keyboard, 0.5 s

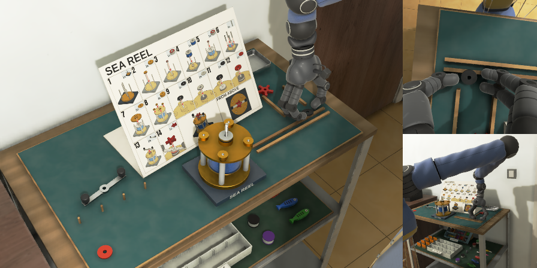R 311 1022 1076, 17 96 -24, -79 -2 -61, 42, tips 0 -33 159, 15 31 160, -15 31 160. Base. Camera 1039, 1 72 69, 100 -1 0

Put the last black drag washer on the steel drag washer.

> x16 thumb 0 5 0 index 0 -8 0 middle 0 -8 0
